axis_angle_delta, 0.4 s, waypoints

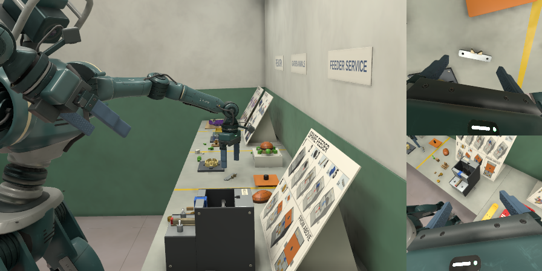R 343 -336 1161, 51 54 -67, 78 -63 8, 110. L 481 588 867, -2 2 -100, -34 -94 -1, 110. Base. Camera 606 -964 1263, -15 97 -18, 99 14 -4

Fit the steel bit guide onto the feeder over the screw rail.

right position: 0.0 0.0 0.0
left position: -0.1 -0.3 -5.4; rotation: -0.18 0.13 0.98 0.9
base: 0.0 0.0 0.0
